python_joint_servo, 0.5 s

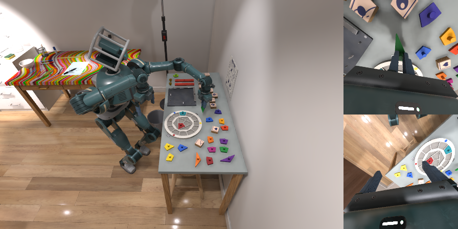R joints 134 33 -103 97 -52 97 -117, 398 -123 282, 0 0 -100, 0 100 0, 110. L joints 96 35 -96 62 -83 89 87, 592 269 76, 0 -3 -100, 87 -49 2, 12. Torso joints 278. Base. Camera 953 -677 967, -41 59 -70, 85 53 -4
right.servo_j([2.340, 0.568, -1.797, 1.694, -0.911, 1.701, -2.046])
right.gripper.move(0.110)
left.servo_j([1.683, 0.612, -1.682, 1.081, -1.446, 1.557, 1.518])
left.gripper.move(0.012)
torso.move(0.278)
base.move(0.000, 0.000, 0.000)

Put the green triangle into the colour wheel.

left.servo_j([1.669, 0.632, -1.642, 1.245, -1.441, 1.549, 1.112])
left.gripper.move(0.000)
